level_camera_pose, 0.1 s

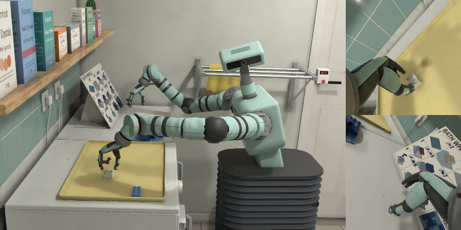R -183 600 2106, 1 100 0, -85 1 -53, 64, tips 13 1 104, 18 78 105, 3 78 105. L -217 629 1339, -1 100 0, 100 1 4, 23, tips 13 -15 104, 13 -64 105, 5 -37 63. Base. Camera 1527, 1 30 95, 100 -4 0
R454650776501600500415501447064t500500500i500500500m500500500 L446657585499600500600501504023t500500500i500500500m500500500 B500500500

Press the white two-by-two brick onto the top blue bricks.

Rt499500500
